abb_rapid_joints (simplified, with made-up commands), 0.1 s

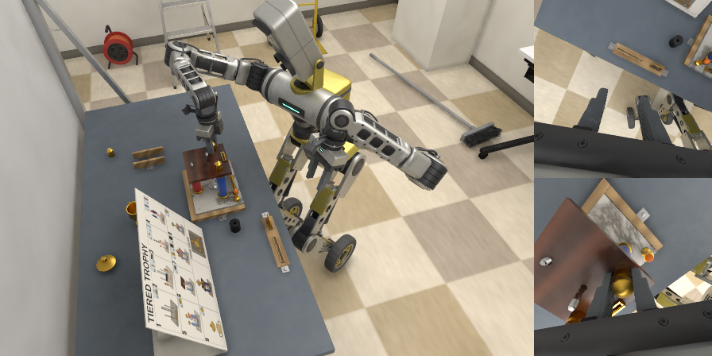R joints 118 44 -100 119 -69 89 135, 356 -147 164, 1 0 -100, -88 -47 0, 24. L joints 120 73 -73 120 -67 109 37, 333 288 293, 28 -9 -95, -29 -96 0, 42. Torso joints 275. Base. Camera 943 733 1106, -47 -49 -73, -69 72 -4
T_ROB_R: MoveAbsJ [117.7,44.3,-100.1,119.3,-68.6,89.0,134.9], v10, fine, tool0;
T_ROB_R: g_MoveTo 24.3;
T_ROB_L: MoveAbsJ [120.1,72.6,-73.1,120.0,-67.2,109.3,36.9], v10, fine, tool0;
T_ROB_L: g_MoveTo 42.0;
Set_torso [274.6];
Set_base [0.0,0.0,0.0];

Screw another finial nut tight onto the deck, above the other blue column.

T_ROB_R: MoveAbsJ [117.8,44.3,-100.2,119.2,-68.6,89.0,135.3], v10, fine, tool0;
T_ROB_R: g_MoveTo 36.3;
